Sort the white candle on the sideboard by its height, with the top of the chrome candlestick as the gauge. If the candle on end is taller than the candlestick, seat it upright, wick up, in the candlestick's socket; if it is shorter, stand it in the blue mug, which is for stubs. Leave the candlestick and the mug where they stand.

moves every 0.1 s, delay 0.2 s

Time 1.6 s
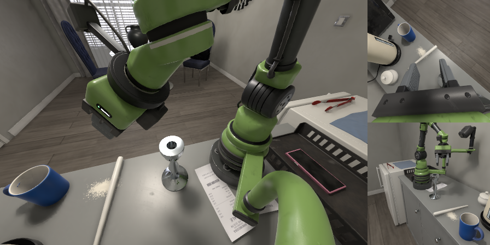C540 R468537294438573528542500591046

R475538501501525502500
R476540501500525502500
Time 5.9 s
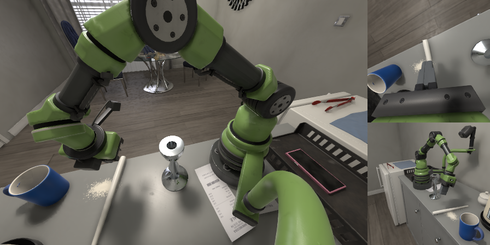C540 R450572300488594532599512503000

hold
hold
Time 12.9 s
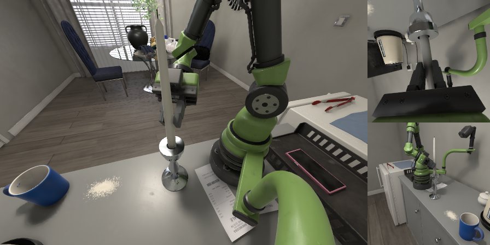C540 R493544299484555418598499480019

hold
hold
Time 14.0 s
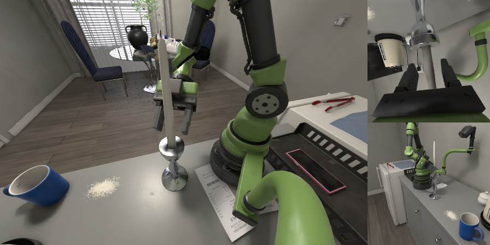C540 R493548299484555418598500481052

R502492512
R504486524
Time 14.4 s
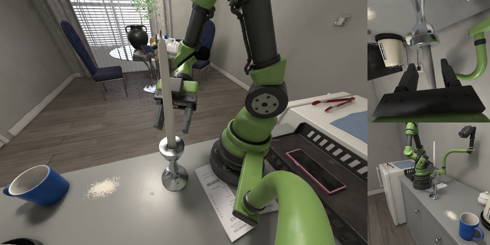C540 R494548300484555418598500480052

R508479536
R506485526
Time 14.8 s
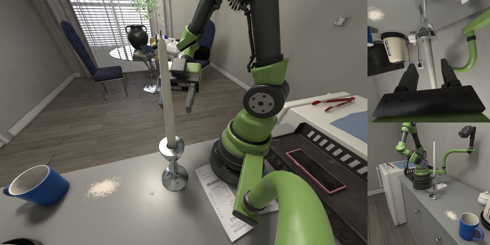C540 R496541312484555418598500480052

hold
hold
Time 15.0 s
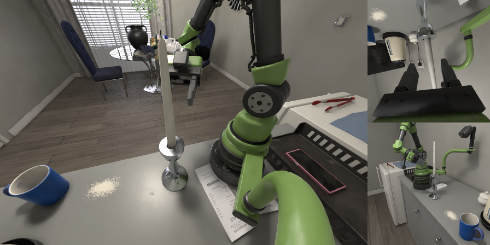C540 R497539316484555418598500480052

hold
hold
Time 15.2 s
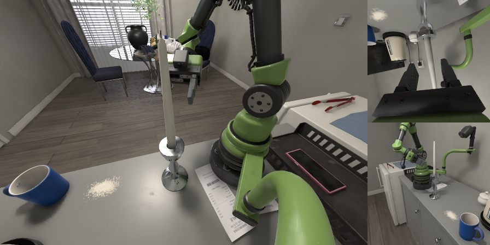C540 R497538316484555418598500480052

hold
hold
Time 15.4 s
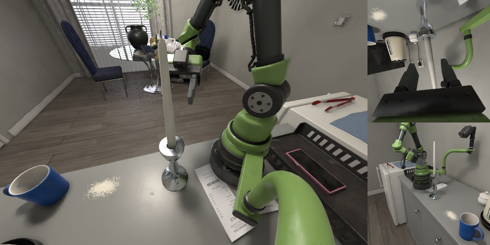C540 R497538316484555418598500480052

hold
hold
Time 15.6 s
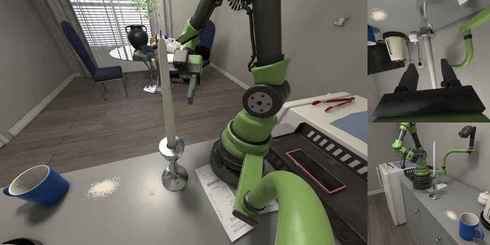C540 R497538316484555418598500480052

hold
hold
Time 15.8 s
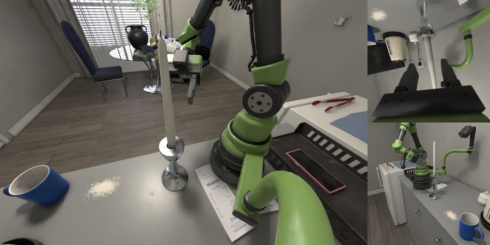C540 R497538316484555418598500480052

done
